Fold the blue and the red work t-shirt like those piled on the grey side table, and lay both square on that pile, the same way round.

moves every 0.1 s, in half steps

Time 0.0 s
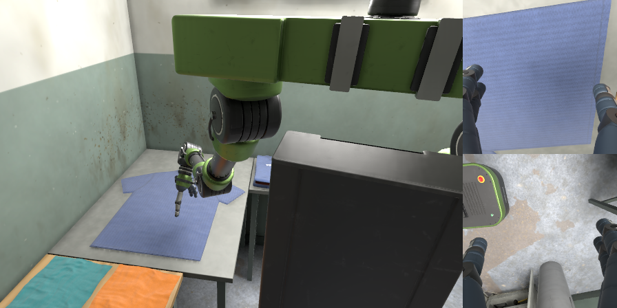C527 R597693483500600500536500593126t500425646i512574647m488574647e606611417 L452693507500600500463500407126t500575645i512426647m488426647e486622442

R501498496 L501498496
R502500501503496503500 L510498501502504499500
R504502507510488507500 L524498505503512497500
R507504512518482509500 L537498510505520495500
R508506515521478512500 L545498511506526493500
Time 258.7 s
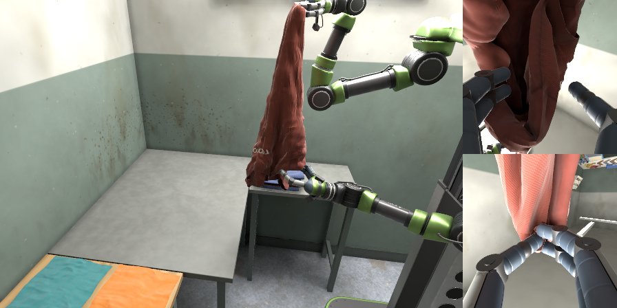C527 R555500508430514429572512431000t500496644i512505647m488507646e593579538 L556634484429476566432500427069t500544645i512457647m488457646e673638403

hold
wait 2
Lt500496500i500504500m500504500
Lt500495500i500505500m500505500
Lt500495500i500505500m500505500
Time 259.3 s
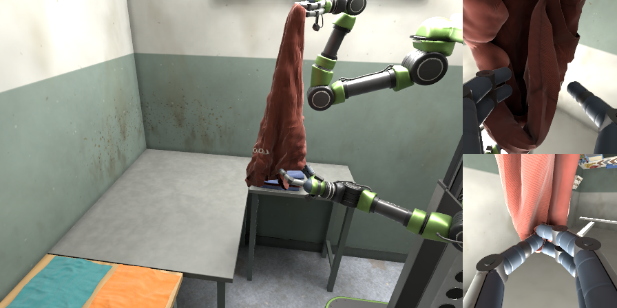C527 R555500508430514429572512431000t500496644i512505647m488507646e593579538 L556634484429476566432500427064t500541645i512460647m488460646e673639403

Lt500495500i500505500m500505500
Lt500495500i500505500m500505500
Lt500495500i500505500m500505500
Lt500495500i500505500m500505500
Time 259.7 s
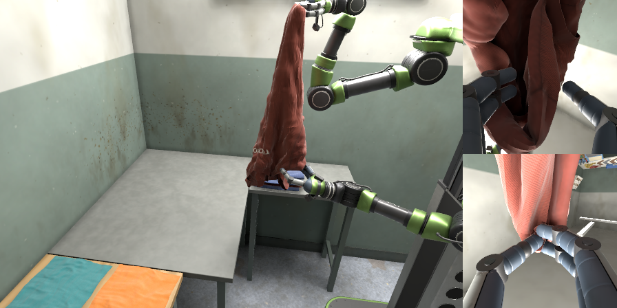C527 R555500508430514429572512431000t500496644i512505647m488507646e593579538 L556634484429476566432500427053t500536645i512465647m488465646e673639403

Lt500495500i500505500m500505500
Lt500495500i500505500m500505500
Lt500495500i500505500m500505500
Lt500495500i500505500m500505500
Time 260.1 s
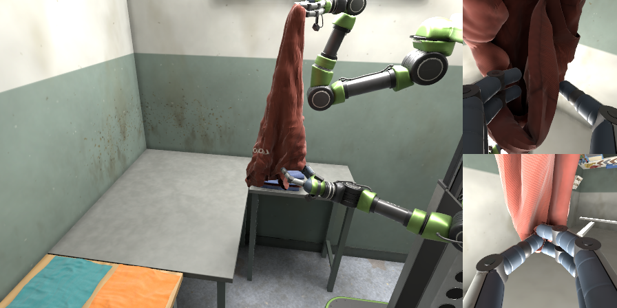C527 R555500508430514429572512431000t500496644i512505647m488507646e593579538 L556634484429476566432500427042t500530645i512471647m488471646e673639403

Lt500495500i500505500m500505500
Lt500495500i500505500m500505500
Lt500495500i500505500m500505500
Lt500495500i500505500m500505500
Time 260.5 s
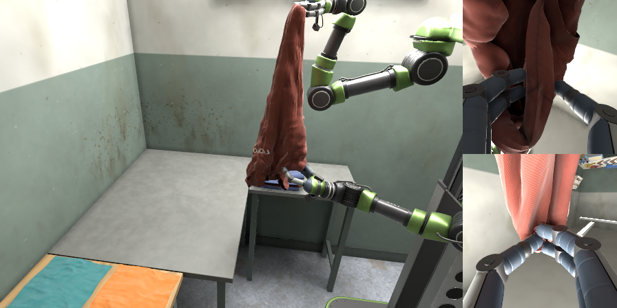C527 R555500508430514429572512431000t500496644i512505647m488507646e593579538 L556634484429476566432500427030t500524645i512476647m488477646e673639403

Lt500495500i500505500m500505500
Lt500495500i500505500m500505500
Lt500495500i500505500m500505500
Lt500495500i500505500m500505500
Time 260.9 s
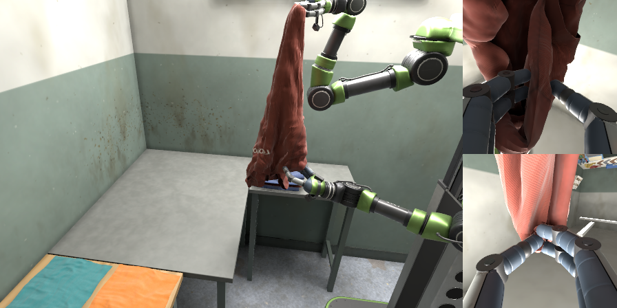C527 R555500508430514429572512431000t500496644i512505647m488507646e593579538 L556634484429476566432500427019t500518645i512482647m488482646e673639403

Lt500495500i500505500m500505500
Lt500495500i500505500m500505500
Lt500495500i500505500m500505500
Lt500495500i500505500m500505500
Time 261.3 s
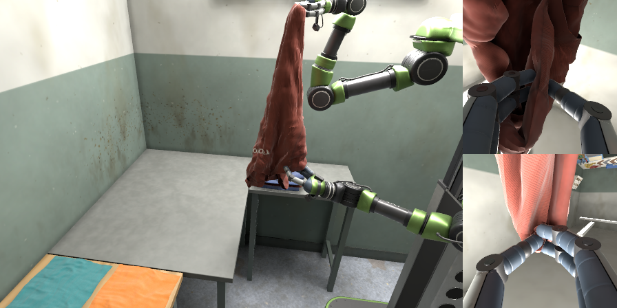C527 R555500508430514429572512431000t500496644i512505647m488507646e593579538 L556634484429476566432500427007t500512645i512488647m488488647e673639403

Lt500495500i500505500m500505500
Lt500495500i500505500m500505500
Lt500495500i500505500m500505500
Lt500494500i500506500m500506500
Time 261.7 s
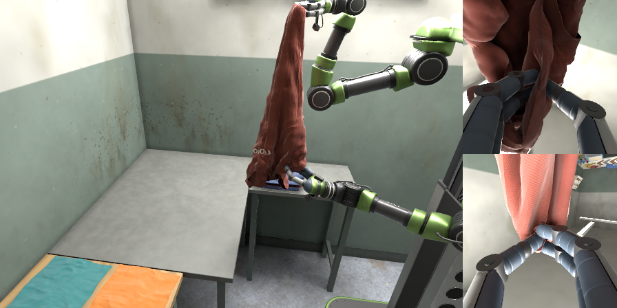C527 R555500508430514429572512431000t500496644i512505647m488507646e593579538 L556634484429476566432500427000t500509646i512491648m488491647e673639403

Lt500498499i500507499m500507499
Li500509499m500508499
Lt500484492i500513494m500512494
Lt500472485i500520489m500520489
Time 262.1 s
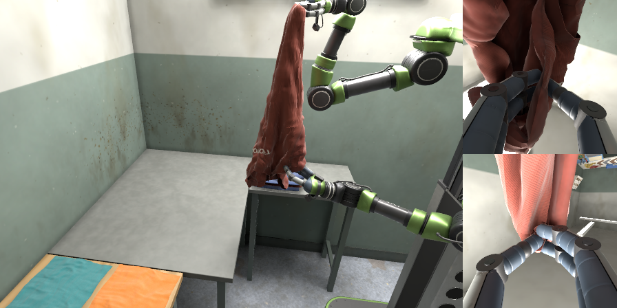C527 R555500508430514429572512431000t500496644i512505647m488507646e593579538 L556634484429476566432500427000t500510647i512493648m488494648e673639403

Lt500463477i500526484m500526484
Li500527484
Lt500465477
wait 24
R503500505 L500500494500496500500
R504502509502502499500 L499500489498494499500
